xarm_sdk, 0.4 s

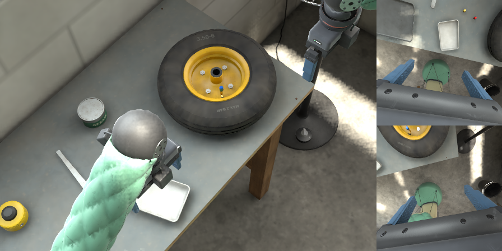R 544 -340 316, 0 0 -100, 0 -100 0, 110. L 635 91 270, 0 0 -100, 0 -100 0, 110. Camera 300 281 1190, 36 -32 -88, -74 -67 -6
right.set_servo_cartesian([544.3, -340.3, 315.6, -180.0, 0.0, -0.1])
right.set_gripper_position(850)
left.set_servo_cartesian([634.9, 90.6, 270.5, -179.9, 0.1, 0.0])
left.set_gripper_position(850)

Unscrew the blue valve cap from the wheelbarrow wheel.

right.set_servo_cartesian([553.7, -336.2, 313.0, -179.9, 0.1, -9.5])
right.set_gripper_position(541)
